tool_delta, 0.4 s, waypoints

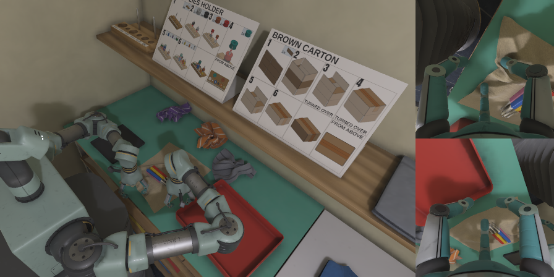R -57 944 574, 0 100 1, -96 0 30, 48, tips 0 -32 147, 28 16 147, -28 16 147. L -264 1028 670, -2 100 -2, -32 1 95, 65, tips 0 41 147, 36 -21 147, -34 -20 146. Base. Camera 1043, 4 71 70, 100 -6 0

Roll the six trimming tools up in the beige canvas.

R500500500500500500501t500499500i500500500m500500500 L496502502500500500506t500502500i499501500m496498501 B500500500
